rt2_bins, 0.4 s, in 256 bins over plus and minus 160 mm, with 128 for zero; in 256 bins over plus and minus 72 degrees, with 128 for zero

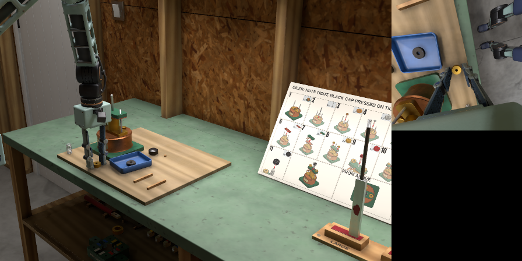R 431 32 37, -1 1 -100, -100 0 1, 34. Base. Camera -305 -1131 650, 66 66 -36, 70 -71 0

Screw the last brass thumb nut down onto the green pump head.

0 128 128 127 128 128 128 255 128 128 128
